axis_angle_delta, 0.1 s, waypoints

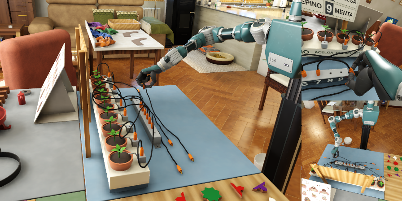R 595 -340 901, 33 23 -92, 82 -54 16, 1, tips 17 35 106, 18 58 108, 6 45 63, -10 43 56, -22 42 51. Base. Camera 998 841 1414, -32 -85 -42, -94 33 5

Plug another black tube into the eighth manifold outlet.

position: 2.3 2.6 0.0; rotation: 0.85 -0.42 -0.33 13.8; gripper: 0.0; thumb: 0.1 0.8 -0.4; index: 0.1 -0.8 -0.4; middle: 0.0 -0.1 0.1; ring: 0.0 0.0 0.0; little: 0.1 -0.1 0.1
base: 0.0 0.0 0.0
